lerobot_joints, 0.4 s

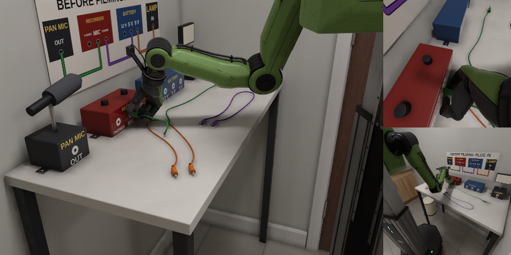R joints 7 16 102 -94 131, 508 -301 25, 60 23 -76, -37 -77 -52, 12, tips 17 29 106, 17 67 107, 6 44 69, -10 42 61. Torso joints 786. Base. Camera 367 653 419, -3 -91 -41, -100 4 -2
{"j1.pos": 7.4, "j2.pos": 16.3, "j3.pos": 101.7, "j4.pos": -93.8, "j5.pos": 130.5, "grip.pos": 12, "thumb_x.pos": 17.4, "thumb_y.pos": 28.8, "thumb_z.pos": 105.8, "index_x.pos": 17.4, "index_y.pos": 66.7, "index_z.pos": 107.2, "middle_x.pos": 6.3, "middle_y.pos": 44.3, "middle_z.pos": 69.2, "ring_x.pos": -9.8, "ring_y.pos": 42.2, "ring_z.pos": 60.9, "t1.pos": 786.1, "forward.pos": 0.0, "left.pos": 0.0, "turn_left.pos": 0.0}

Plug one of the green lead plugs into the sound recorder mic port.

{"j1.pos": 6.7, "j2.pos": 16.6, "j3.pos": 105.1, "j4.pos": -96.4, "j5.pos": 130.7, "grip.pos": 10, "thumb_x.pos": 17.6, "thumb_y.pos": 28.8, "thumb_z.pos": 105.8, "index_x.pos": 17.8, "index_y.pos": 65.6, "index_z.pos": 107.0, "middle_x.pos": 6.3, "middle_y.pos": 43.3, "middle_z.pos": 74.2, "ring_x.pos": -9.8, "ring_y.pos": 40.4, "ring_z.pos": 66.1, "t1.pos": 786.1, "forward.pos": 0.0, "left.pos": 0.0, "turn_left.pos": 0.0}
